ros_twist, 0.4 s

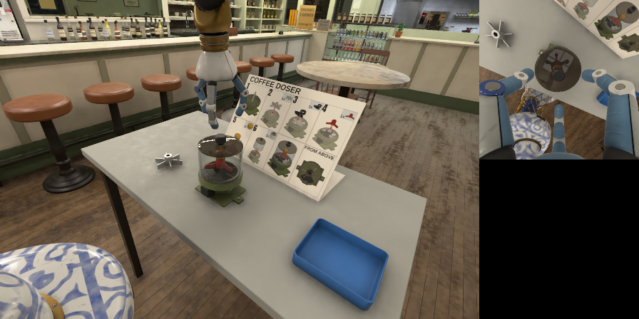R 533 177 1064, 10 3 -99, 19 -98 -1, 83, tips 0 -52 146, 42 24 146, -41 23 147. Base. Camera 220 -279 1280, 55 65 -53, 78 -62 4

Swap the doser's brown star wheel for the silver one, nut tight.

twist: {linear: {x: 0.001, y: -0.001, z: -0.059}, angular: {x: -0.08, y: 0.18, z: 0.00}}
gripper: {position: 0.066}
thumb: {thumb_x: 0.000, thumb_y: 0.019, thumb_z: 0.000}
index: {index_x: -0.012, index_y: -0.005, index_z: 0.000}
middle: {middle_x: 0.010, middle_y: -0.006, middle_z: 0.000}
cmd_vel: {linear: {x: 0.000, y: 0.000}, angular: {z: 0.000}}
